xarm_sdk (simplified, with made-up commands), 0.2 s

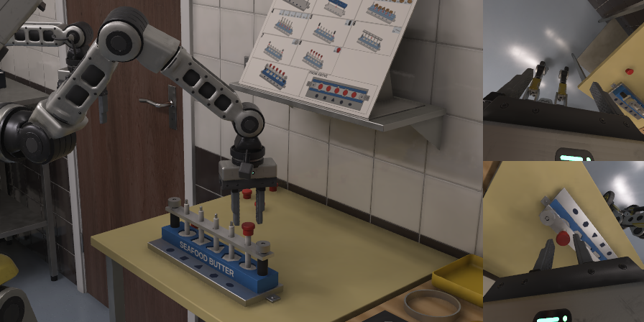R 177 -618 154, 0 -1 -100, -58 81 -1, 36. L 401 -48 248, 0 0 -100, 0 -100 0, 110. Base. Camera -1106 -1205 757, 86 40 -32, 43 -90 0
right.set_servo_cartesian([177.1, -618.0, 154.4, -179.6, -0.1, -144.5])
right.set_gripper_position(281)
left.set_servo_cartesian([400.9, -48.4, 248.3, 180.0, 0.0, 0.1])
left.set_gripper_position(850)
base.move(0.0, 0.0, 0.0)

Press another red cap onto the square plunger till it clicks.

right.set_servo_cartesian([193.4, -606.1, 162.4, -179.8, 0.9, -141.5])
left.set_servo_cartesian([400.9, -48.2, 248.1, 180.0, 0.0, 0.1])
